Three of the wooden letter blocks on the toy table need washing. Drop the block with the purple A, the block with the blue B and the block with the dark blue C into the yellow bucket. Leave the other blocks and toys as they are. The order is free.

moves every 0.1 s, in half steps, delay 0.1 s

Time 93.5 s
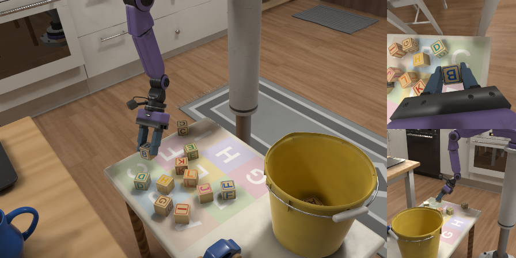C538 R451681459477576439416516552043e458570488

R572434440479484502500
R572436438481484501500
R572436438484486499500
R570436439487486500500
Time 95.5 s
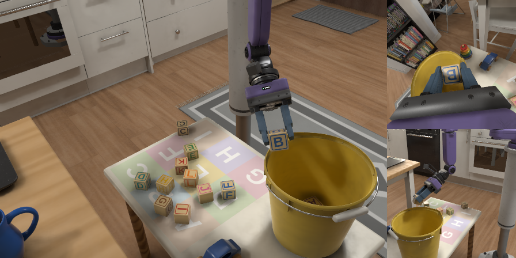C538 R538628399511555417403524502043e529529453

R575548464504490501500
R562552472506492502500
R542544483506496502500
R528530489504498501500
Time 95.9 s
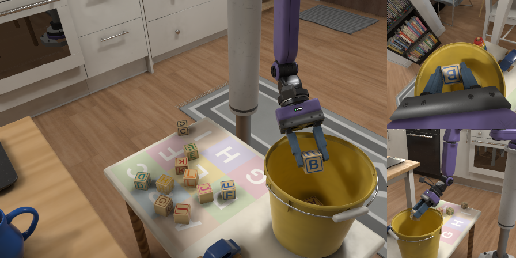C538 R555640391516558420403523497043e542541451

R512516495502498501500
hold
R500500500
hold
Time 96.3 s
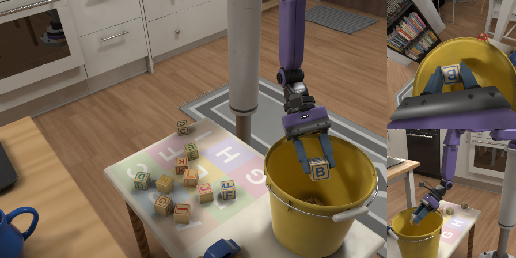C538 R557642391516559421403522497043e543543451

R500498500500500500525
hold
hold
hold
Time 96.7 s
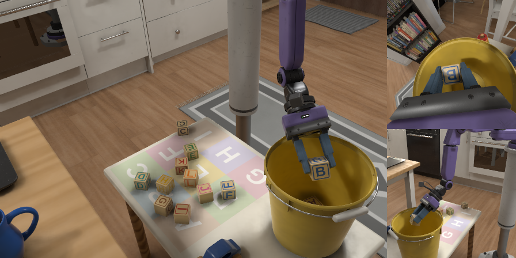C538 R557642391516559421403522497043e543542451

hold
hold
R499498504
R489484516498508501500
